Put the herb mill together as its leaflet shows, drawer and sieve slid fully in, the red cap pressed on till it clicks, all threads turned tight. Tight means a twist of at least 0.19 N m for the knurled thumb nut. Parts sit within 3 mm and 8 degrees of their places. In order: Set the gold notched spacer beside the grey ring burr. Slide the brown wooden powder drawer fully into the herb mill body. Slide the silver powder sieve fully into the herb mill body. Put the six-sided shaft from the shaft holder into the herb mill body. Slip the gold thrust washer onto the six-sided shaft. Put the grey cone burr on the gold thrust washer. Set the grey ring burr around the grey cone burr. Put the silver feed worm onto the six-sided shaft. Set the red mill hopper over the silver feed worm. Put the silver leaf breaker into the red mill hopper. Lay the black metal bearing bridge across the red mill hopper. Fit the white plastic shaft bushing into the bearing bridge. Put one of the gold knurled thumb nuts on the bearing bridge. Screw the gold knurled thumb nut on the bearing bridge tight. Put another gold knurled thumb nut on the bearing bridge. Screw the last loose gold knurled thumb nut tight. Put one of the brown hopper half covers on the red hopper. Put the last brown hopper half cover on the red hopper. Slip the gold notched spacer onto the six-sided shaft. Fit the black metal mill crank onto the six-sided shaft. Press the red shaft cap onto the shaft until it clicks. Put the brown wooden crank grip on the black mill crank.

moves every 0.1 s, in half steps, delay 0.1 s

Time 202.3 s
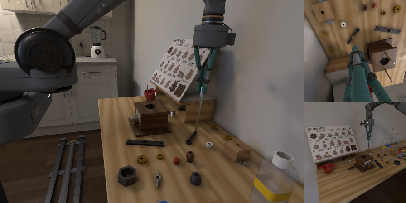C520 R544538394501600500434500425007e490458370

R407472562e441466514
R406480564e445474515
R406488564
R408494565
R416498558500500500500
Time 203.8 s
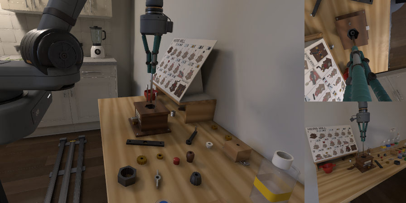C520 R503532422501600500434501425007e465446379

R502532496
R501526498
R501518498
R501514498
R500512500499500502500
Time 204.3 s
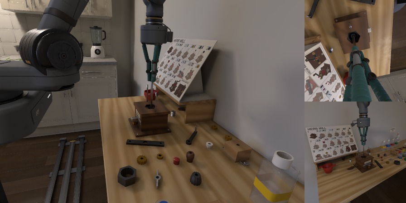C520 R503540422501600500434500425007e466447379

R498512499
hold
R500512500
hold
R500510500
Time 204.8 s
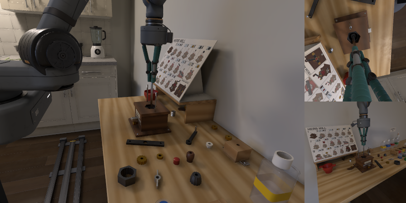C520 R503540422500600500434500425007e466447380

R500504500
R500496500
R498494499
hold
hold
